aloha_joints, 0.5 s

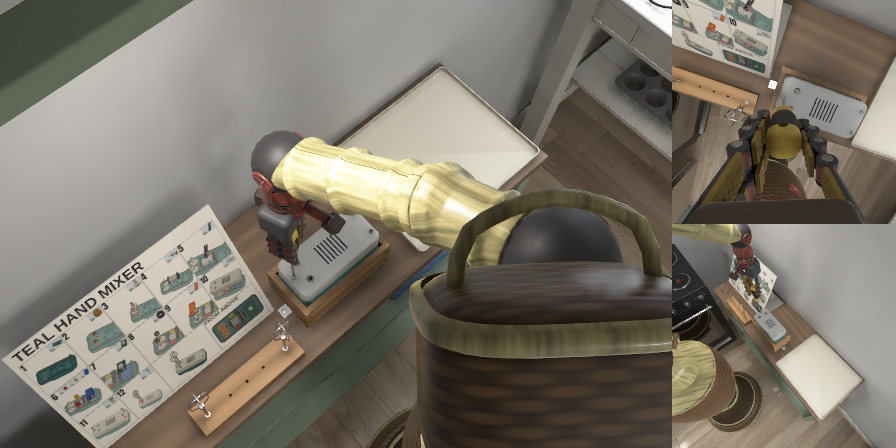R joints -32 -3 25 103 0 53 -12, 438 258 312, 2 2 -100, 69 -72 0, 31. Torso joints 312. Base. Camera -38 339 1439, 39 -13 -91, -33 -94 -1
[-0.559, -0.053, 0.439, 1.803, 0.008, 0.927, -0.210, 0.23, 0.312, 0.000, 0.000, 0.000]

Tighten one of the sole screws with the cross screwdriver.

[-0.549, -0.041, 0.439, 1.786, 0.019, 0.941, -1.433, 0.16, 0.312, 0.000, 0.000, 0.000]
